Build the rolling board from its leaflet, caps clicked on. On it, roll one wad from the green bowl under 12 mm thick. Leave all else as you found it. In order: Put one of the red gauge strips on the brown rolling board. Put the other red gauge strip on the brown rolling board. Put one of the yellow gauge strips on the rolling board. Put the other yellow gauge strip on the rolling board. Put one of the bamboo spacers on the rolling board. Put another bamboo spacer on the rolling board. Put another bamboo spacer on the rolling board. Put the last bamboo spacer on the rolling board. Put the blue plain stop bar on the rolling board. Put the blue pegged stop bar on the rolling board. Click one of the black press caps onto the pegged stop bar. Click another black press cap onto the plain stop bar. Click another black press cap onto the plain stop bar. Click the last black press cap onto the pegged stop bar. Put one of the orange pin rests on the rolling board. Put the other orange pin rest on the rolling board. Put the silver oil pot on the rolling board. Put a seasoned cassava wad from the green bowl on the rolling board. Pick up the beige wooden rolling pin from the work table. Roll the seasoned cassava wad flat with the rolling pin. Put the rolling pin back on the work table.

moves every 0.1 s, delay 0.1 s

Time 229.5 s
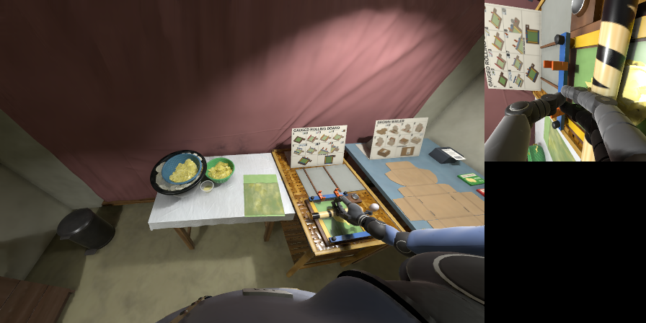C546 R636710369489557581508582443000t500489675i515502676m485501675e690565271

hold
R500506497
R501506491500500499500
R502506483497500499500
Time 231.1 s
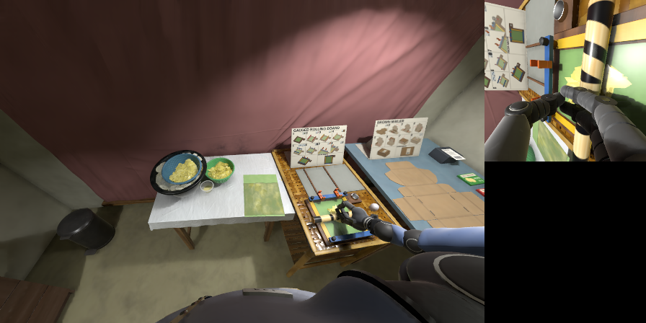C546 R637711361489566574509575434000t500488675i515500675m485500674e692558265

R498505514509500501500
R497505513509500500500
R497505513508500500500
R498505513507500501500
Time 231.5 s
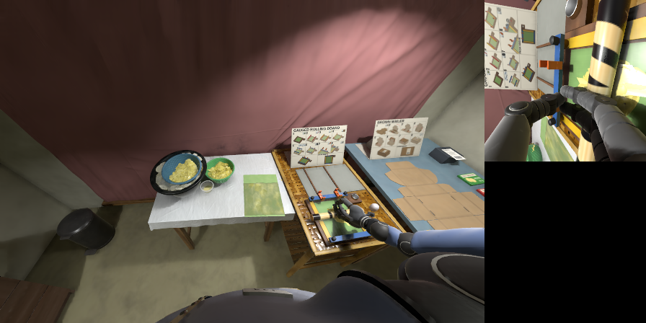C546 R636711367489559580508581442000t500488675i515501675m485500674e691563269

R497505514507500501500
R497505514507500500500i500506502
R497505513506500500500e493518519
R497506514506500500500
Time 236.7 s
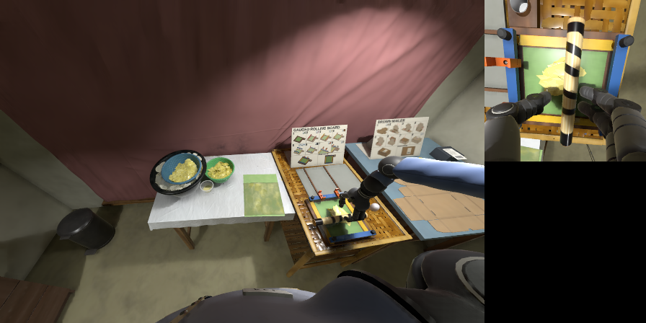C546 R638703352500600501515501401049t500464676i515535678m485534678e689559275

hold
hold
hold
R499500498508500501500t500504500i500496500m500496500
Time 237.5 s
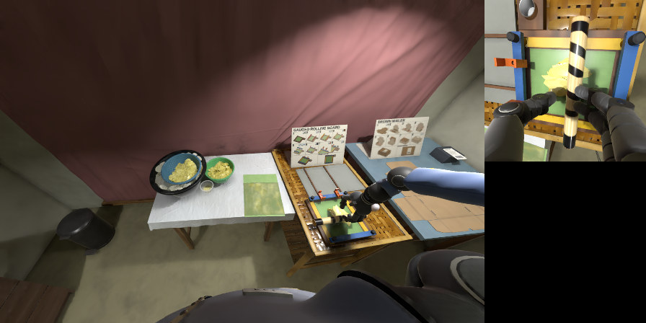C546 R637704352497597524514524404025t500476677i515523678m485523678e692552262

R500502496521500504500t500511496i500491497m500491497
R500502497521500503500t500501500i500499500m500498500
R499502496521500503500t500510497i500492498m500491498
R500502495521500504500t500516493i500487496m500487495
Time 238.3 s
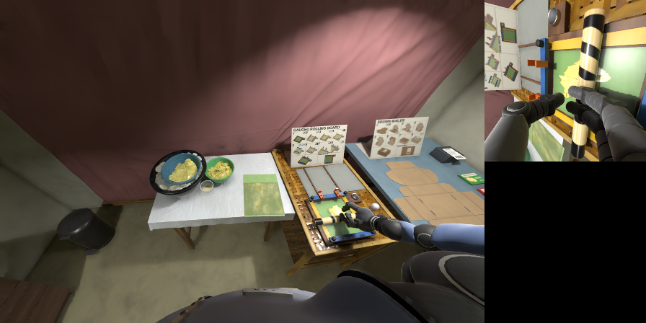C546 R638706351491575565510566425003t500487674i515514676m485512676e692549254

Rt500498503i500500502m500500502
Rt500504500i500496500m500496500
Rt500505500i500495500m500495500
Rt500505500i500495500m500495500
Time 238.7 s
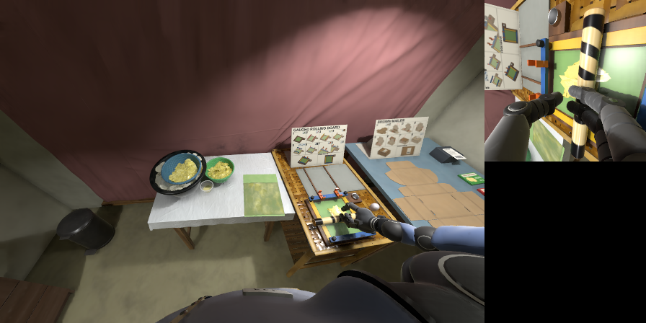C546 R638706351491575566510566426004t500486676i515513678m485512678e693549254

Rt500505500i500495500m500495500
Rt500505500i500495500
R499499499t500504499i500497499m500497499
R499504499t500511495i500491496m500491496
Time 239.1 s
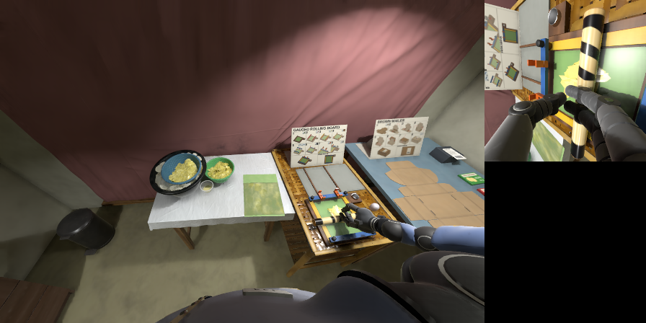C546 R638706351491575566510566426000t500492676i515508678m485507678e693549254

R499509499t500519490i500485493m500484493
R499512500t500521488i500483492m500482492
R499512500t500515492i500489495m500488494
R498509503503500500500t500507497i500495498m500494498
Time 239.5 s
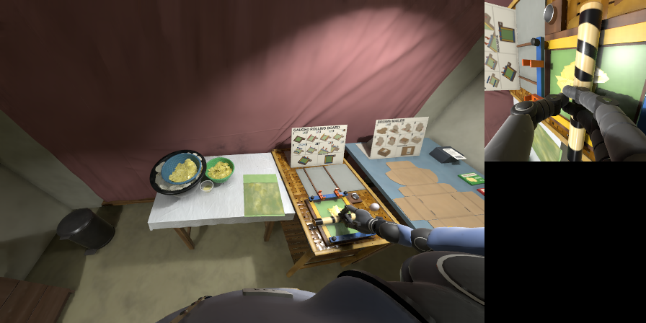C546 R637711352491575566510566426000t500495675i515503676m485503676e692553258

R498505507505500501500t500502499i500501500m500499500
R497505511507500501500t500499500i500504501m500503501
R497505515509500501500i500505502m500504501
R497505517510500501500t500501499i500505502
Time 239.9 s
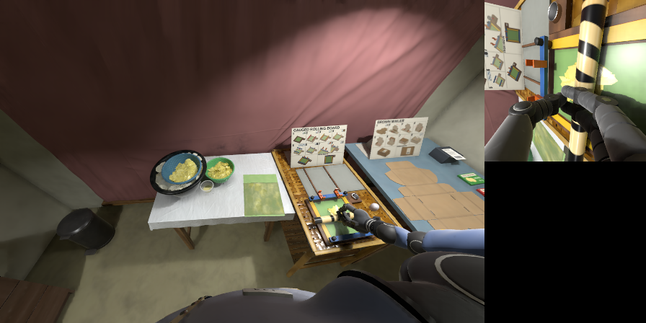C546 R637711357490568572509573432000t500491676i515502675m485501676e692556263

R496505518510500502500
R497506517509500501500i500506502
R497506516508500501500t500502499m500506502
R497506515508500501500i500507502
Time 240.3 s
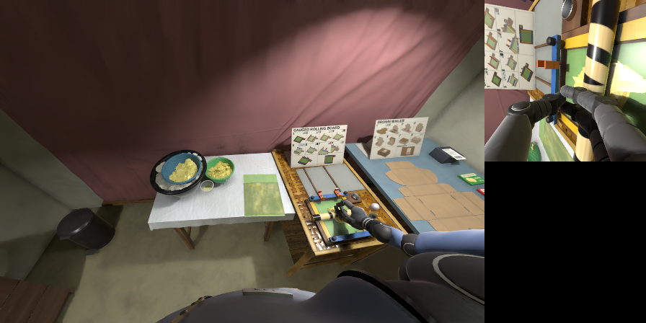C546 R636710364489560579508580441000t500490676i515501675m485501676e691562267

R497506515507500501500t500502499e493520522
R497506514506500501500
R497505513506500501500t500502500m500507502
R498500507i500508502
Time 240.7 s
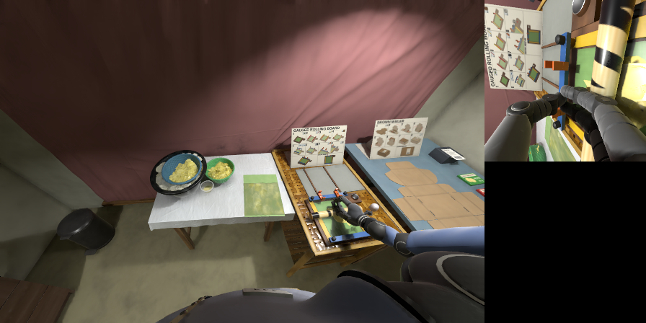C546 R635710371489555583507584446000t500490675i515501675m485501676e690566272

R499495501t500501499
R500492495499500500500
R501491489493500499500
R501493485489500498500m500501500
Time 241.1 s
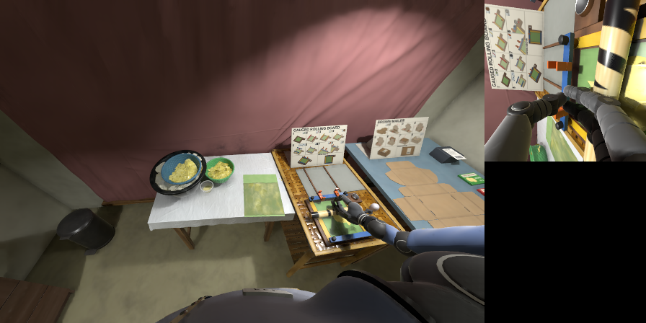C546 R635708368489559580507581442000t500491675i515508677m485507678e690562268

R500496484486500498500t500510496i500493497m500492496
R501498484486500498500t500519490i500485493m500484492
R502498486487500498500t500523487i500481491m500481490
R501499492492499499500t500516491i500487494m500486493
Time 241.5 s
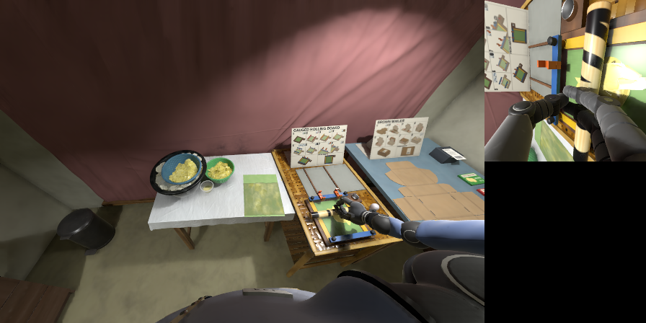C546 R636708362491573568509568428000t500496673i515505676m485504676e692555261

Rt500510495i500493497m500492496
R499499499499500500500t500504498i500497499m500496498
R499498499t500498501i500502501m500501501
Rt500496502i500504502m500503502
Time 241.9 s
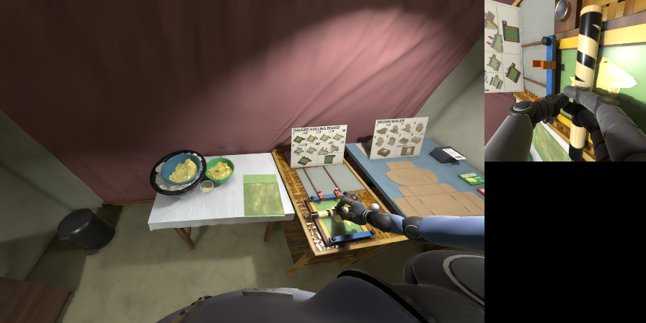C546 R636708361491575566510566426000t500494673i515506676m485505677e692554260

Ri500503501m500502501
hold
R500502499
R500508500500499500500t500509496i500492497m500493497
R499511501501499500500t500519490i500484493m500485493
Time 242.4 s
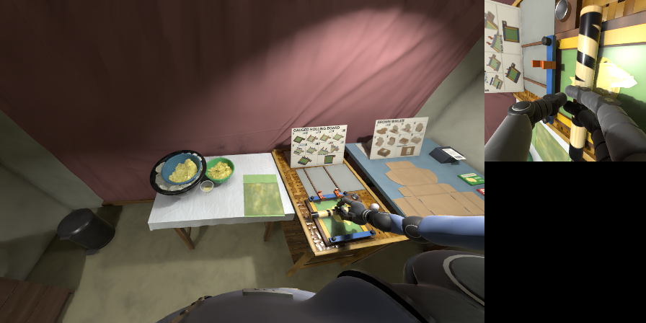C546 R636709362491575566510566426000t500492675i515508677m485507678e692555261

R499509503502500500500t500523486i500481490m500481490
R499507505504500500500t500516491i500488494m500487494
R498505508506500500500t500511494i500494497m500494497
R498505510506500501500t500505497i500499500m500499499
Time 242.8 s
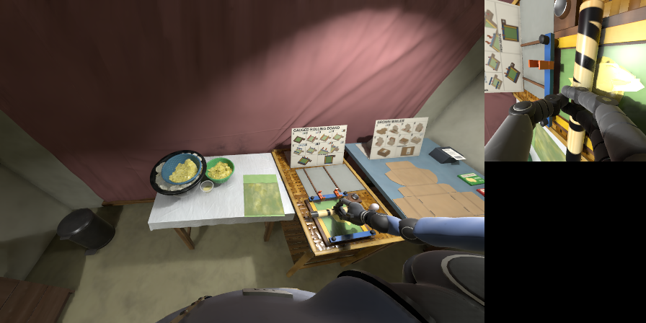C546 R636712364490572569510569429000t500494674i515502675m485501675e692558265

R498505511507500501500t500499500i500505502m500504501
R498505512508500501500t500498501i500507503m500507502
R498506512508500501500t500498501
R498506512508500501500
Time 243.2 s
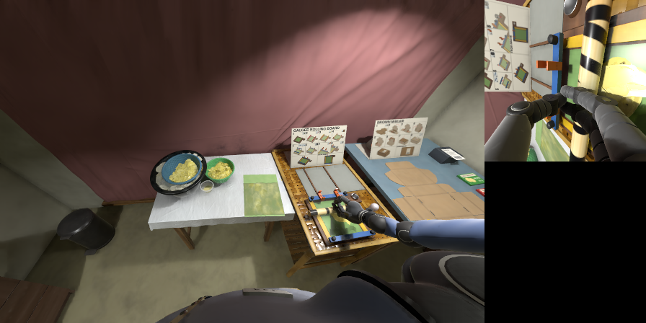C546 R636711369490566575509575435000t500491675i515501675m485501675e691561269

R497506512507499501500i500509503
R497506511507499501500
R497506511506500501500
R497506510506500501500m500509503
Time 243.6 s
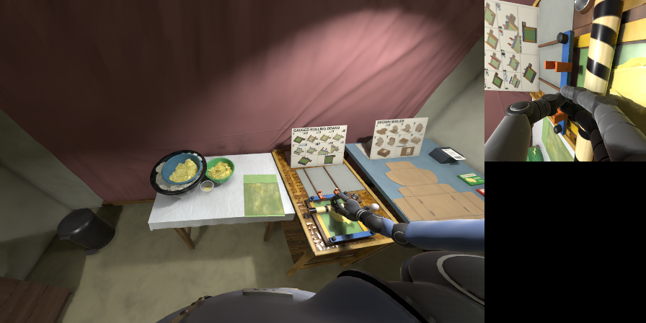C546 R635711375488559580508581441000t500490675i515501675m485501675e690565272

R497506511506500500500t500499500
R497506510505500500500
R497506510505500501500
R498506511506500501500
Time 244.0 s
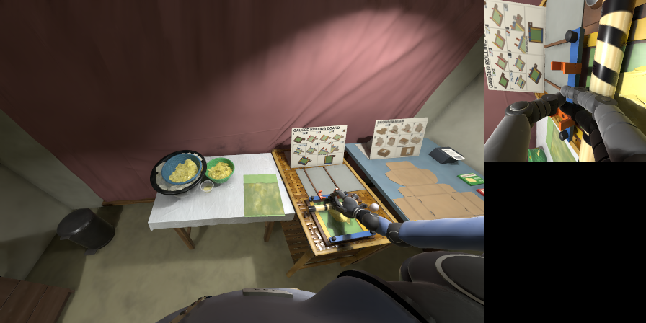C546 R634710380488555582508583445000t500490674i515501675m485501675e689568275

R497506510506500501500i500509502e493515518
hold
R500507495502500500500t500499500
R501507486499500500500i500510503m500509502
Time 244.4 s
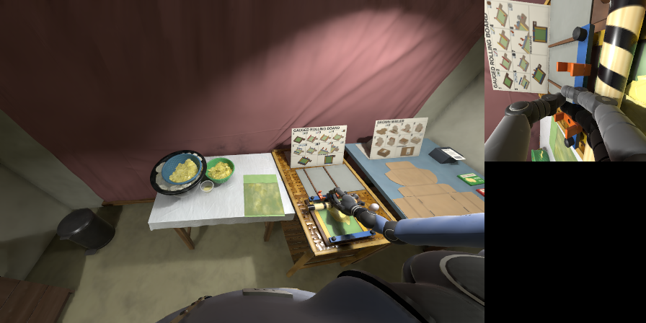C546 R634710384488553584508585448000t500490674i515501675m485501676e688569277

R502507483499500500500
R502507483499500500500
R502507482498500500500
R502507483497500499500
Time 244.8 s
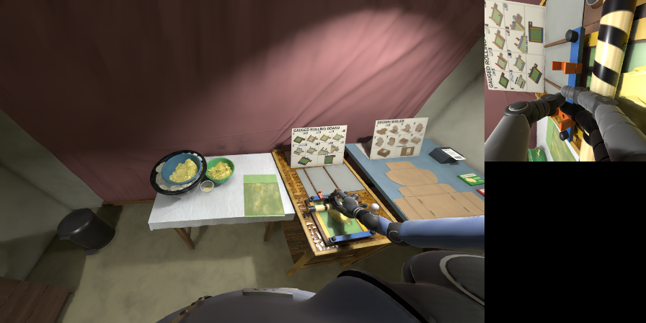C546 R635710377488557581508582443000t500489674i515501675m485501675e690566273

R502507483496500499500
R502507483495500499500
R502507482494500499500t500499501
R502508483493500499500
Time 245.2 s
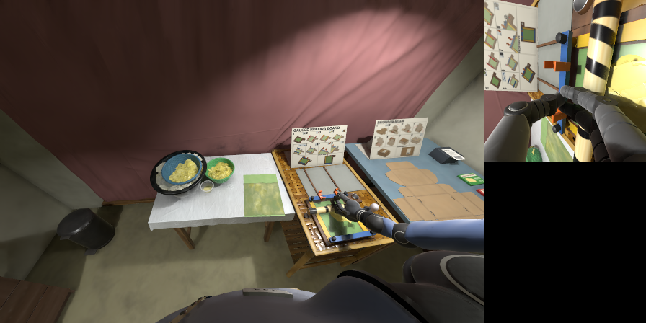C546 R636711371489564576509577437000t500489674i515500674m485500674e691561268

R502508483493500499500m500511504
R502507484493500499500t500499500
R502506485493500499500
hold
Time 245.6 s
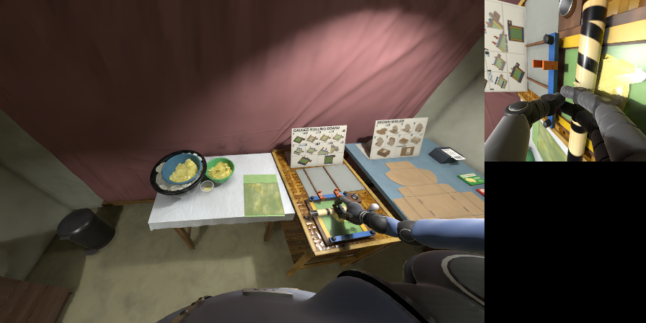C546 R636712364490572569510569429000t500489674i515502674m485502674e692557264

R499504502502500500500
R498504510506500501500
R498504513508500501500
R497504514509500501500m500509504
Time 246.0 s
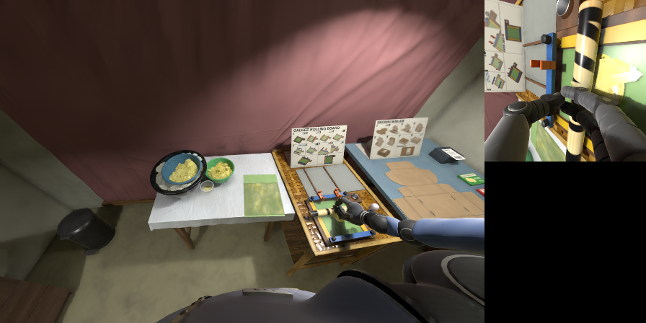C546 R636712366490570571510571431000t500488674i515501674m485501674e691559266

R497504515509500501500
R497505516509500501500
R497506515508500501500i500510504
R497506515508500501500
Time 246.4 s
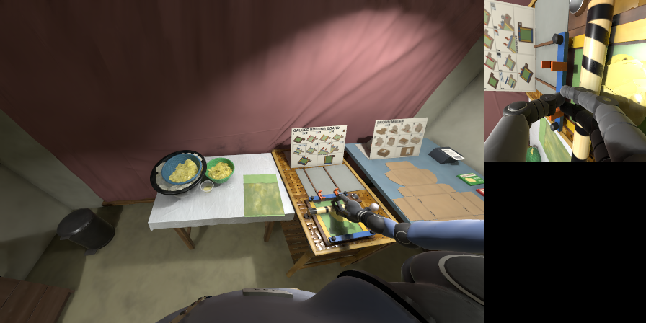C546 R635711373489562578509579439000t500488674i515500674m485500674e690564271

R497506514507500501500t500501500
R497506513506500500500
R497506513506500500500
R497506513506500501500
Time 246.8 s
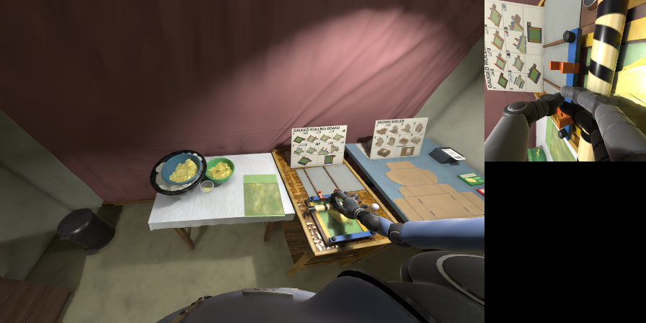C546 R634710379488556582508583445000t500488674i515501674m485500675e689568275

R497506513506500501500
Rm500509503
R500507496502500500500i500509503
R501507488500500500500
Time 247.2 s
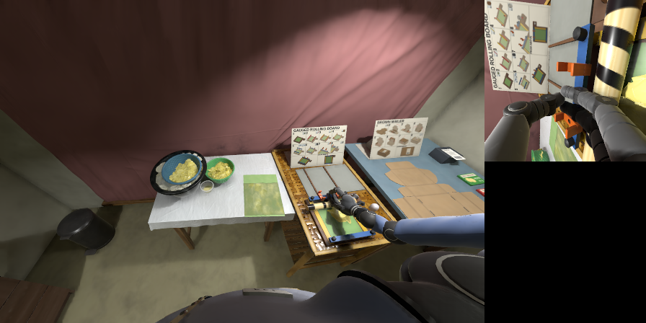C546 R634710383488553584508585448000t500488674i515501675m485501675e688569276

R501507486500500500500
R501507485499500500500t500501500
R502507484498500500500
R502507484498500500500
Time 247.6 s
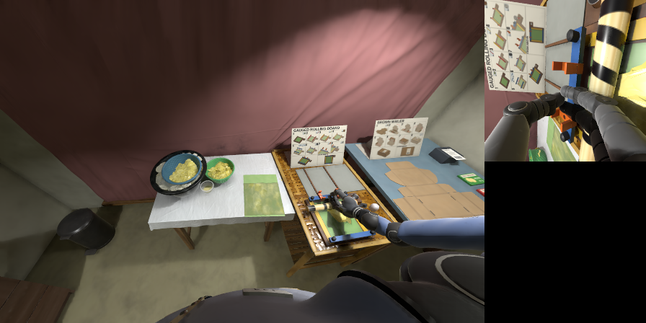C546 R634710378488557582508582444000t500488674i515501674m485500675e689566273

R501507484498500499500
R501507485497500499500
R502507485496500500500
R502507485495500500500
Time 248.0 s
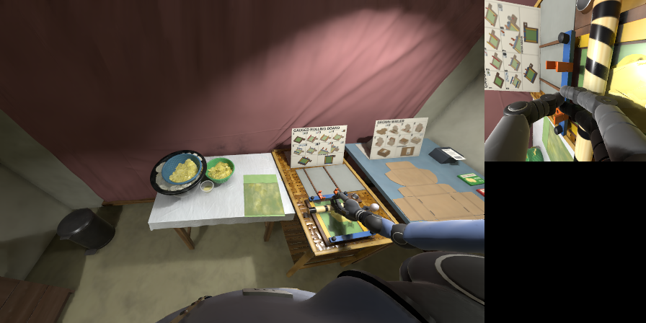C546 R635711373489561579509580440000t500488675i515500674m485500674e690564271

R502507485494500499500
R501507488495500499500
hold
hold
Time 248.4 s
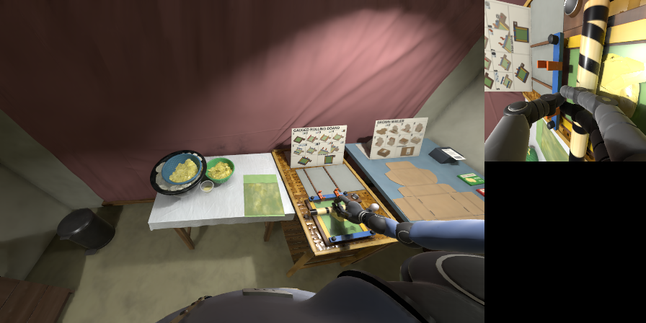C546 R636711367490568573509574433000t500488675i515501674m485501674e691560267

hold
hold
R500506495497500499500
R501506489494500499500
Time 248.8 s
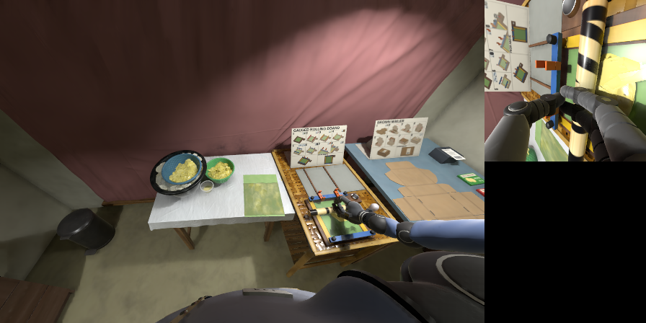C546 R636712367490569571510572431000t500488675i515501674m485501674e691559266

R501505487494500499500
R501503488494500499500t500501500
R501497492i500508504m500508504
R500491496498500499500t500501500
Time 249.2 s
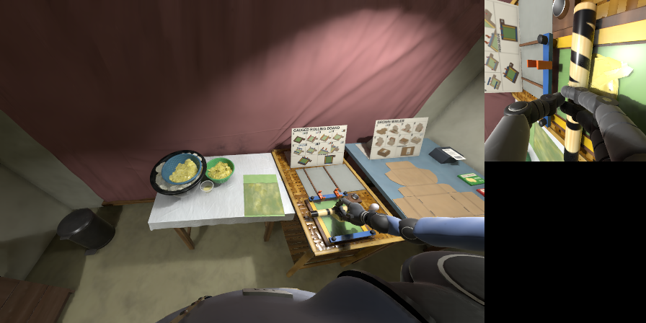C546 R636712362491575566510566426000t500489674i515504675m485503675e692556263

R499488498494500499500t500501500
R499487499489500499500t500511496i500495498m500495498e501491488
R499488499486500498500t500520490i500485492m500485492e500494492
R499490499484500497500t500522489i500482491m500482491e500499500
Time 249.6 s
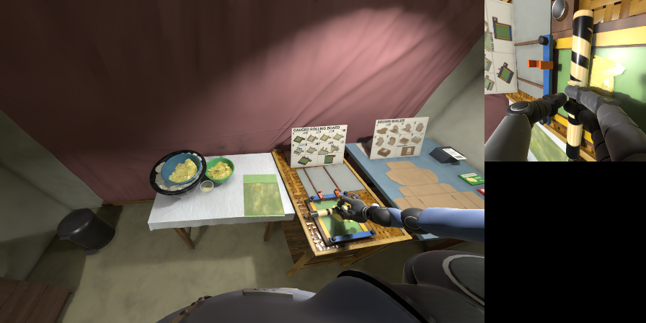C546 R636707361492583555511556418000t500495673i515505676m485505676e692552258

R499492499483500497500t500507495i500495496m500495496
R499494499482500498500t500483502i500516501m500516501
R499494500482500498500t500471504i500523502m500523502
R499494500482500497500i500529503m500530503
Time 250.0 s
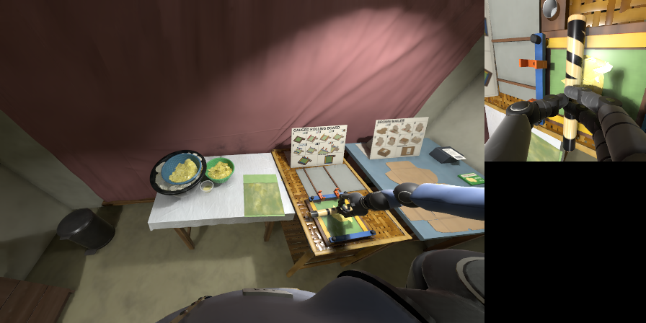C546 R636705361494594534513535407011t500483674i515516676m485516677e692554263

R499494500481500496500t500479502
R499494500482500497500
R499495500482500497500t500495500m500503500
R499495499483500497500i500501500
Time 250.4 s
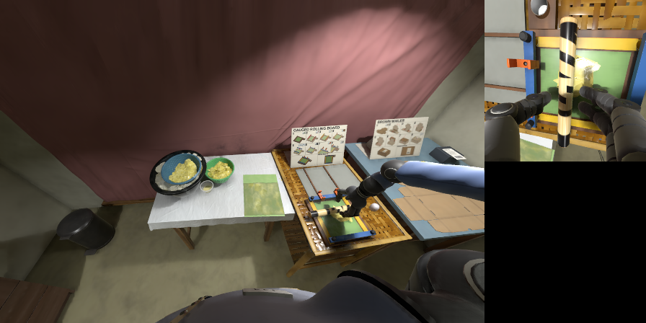C546 R637704360498599510514510402051t500463676i515535678m485536678e689559275

R498496499489500498500
R498498499495500498500
Rt500501501
Ri500499500m500499500
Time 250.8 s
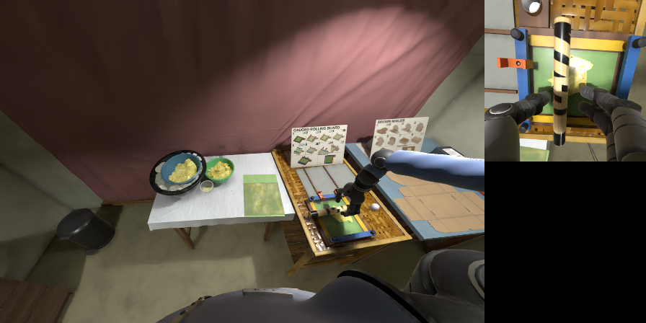C546 R636703360500600500515500401051t500463676i515536678m485536678e687561281

hold
Rt500501500
hold
hold
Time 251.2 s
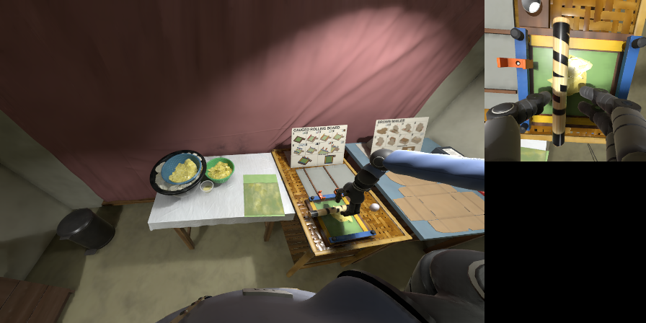C546 R636703360500600500515500401049t500464677i515535678m485535678e687561282

hold
hold
hold
hold
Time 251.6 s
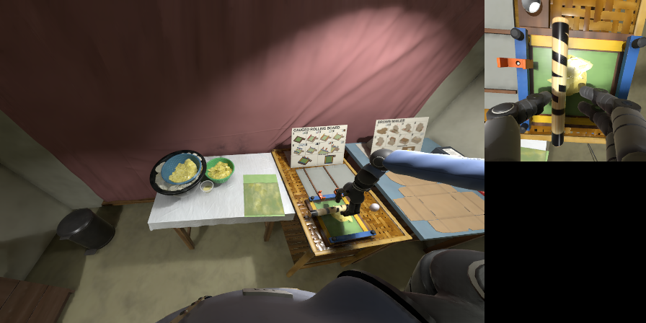C546 R636703360500600500515500401049t500464677i515535678m485535678e687561282

hold
hold
hold
hold
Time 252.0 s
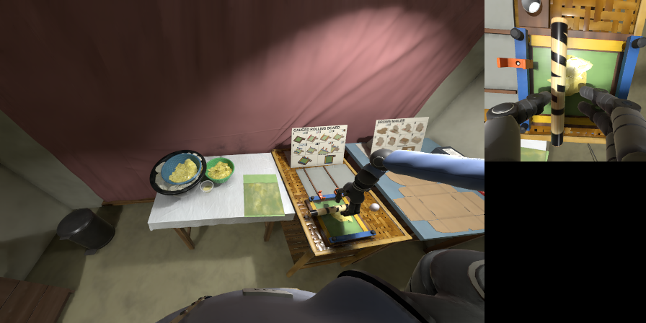C546 R636703360500600500515500401049t500464677i515535678m485535678e687561282

hold
hold
hold
hold
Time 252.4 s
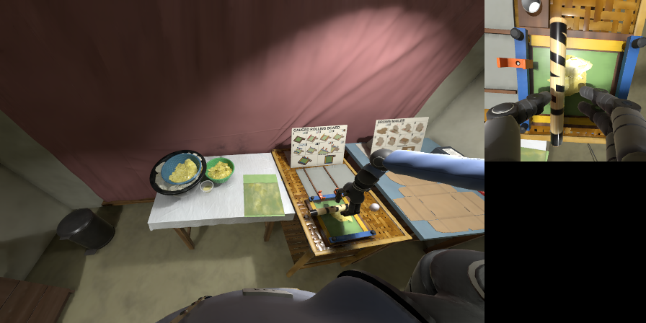C546 R636703360500600500515500401049t500464677i515535678m485535678e687561282

hold
hold
R496505503
R493512506
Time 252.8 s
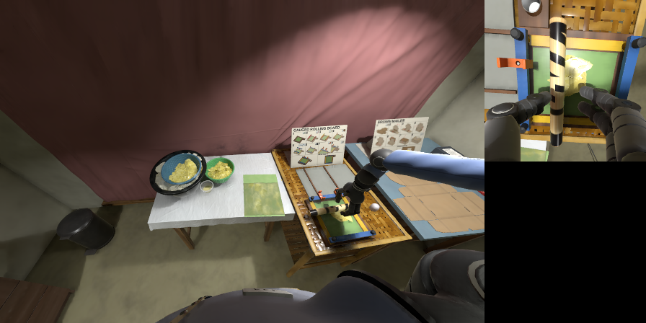C546 R636704361500600500515500401049t500464677i515535678m485535678e687562283

R491517509500499500500e493507519
R491519509500498500500
R493517506
R497516500
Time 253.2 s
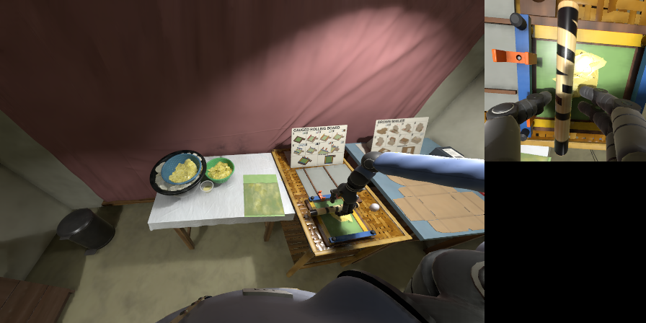C546 R633713364500600499517499401049t500464677i515535678m485535678e684565290

R499513499
R499512498
R499506499
hold
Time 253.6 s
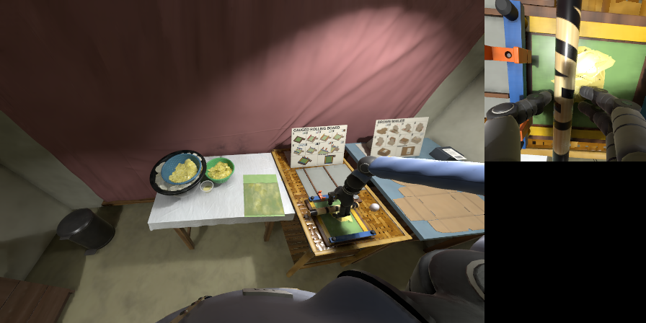C546 R633718364500600499516499401049t500464677i515535678m485535678e683567292

R499498500500500500500
Rt500505500i500495500m500494500
hold
Rt500505500i500495500m500494500
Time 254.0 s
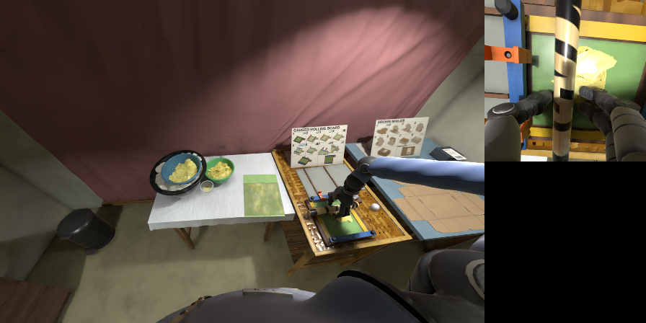C546 R633718364500600499516499401042t500467677i515531678m485531678e683567292

Rt500505500i500495500m500494500
Rt500500499i500495500m500494500
Rt500499500i500495500m500494500
Ri500495500m500499500
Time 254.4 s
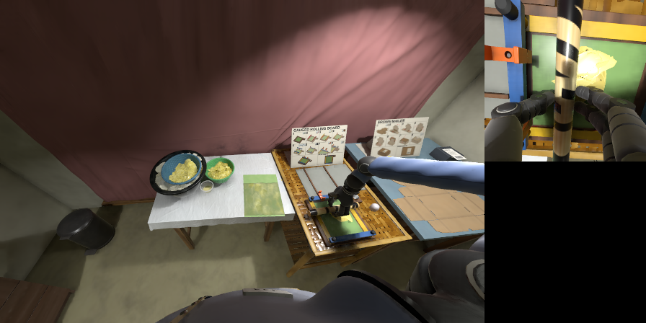C546 R633718364500600499516499401035t500468676i515526678m485526679e683567292

Ri500495500
Rt500503499i500498499m500497499
Rt500510497i500494498m500491497
Rt500516495i500490496m500487496
Rt500517495i500488496m500487496
R499495499m500487496
